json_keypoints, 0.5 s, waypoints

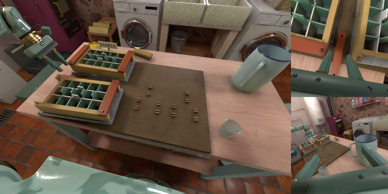R 422 -484 275, 58 80 -13, 81 -59 0, 110. L 503 500 98, 2 -42 -91, -100 -3 0, 36. Base. Camera 155 16 461, 58 13 -81, 22 -97 0
{"right": {"points": [352.4, -580.6, 290.8, 369.5, -446.1, 275.3, 474.7, -522.4, 274.6]}, "left": {"points": [501.2, 550.9, 207.1, 475.1, 499.3, 98.2, 531.1, 501.2, 98.3]}, "base": [0.0, 0.0, 0.000]}

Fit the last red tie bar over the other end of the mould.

{"right": {"points": [352.2, -580.5, 290.9, 369.4, -446.0, 275.3, 474.6, -522.3, 274.7]}, "left": {"points": [499.9, 550.7, 137.2, 473.4, 498.4, 28.9, 529.4, 500.6, 28.6]}, "base": [0.0, 0.1, 0.000]}
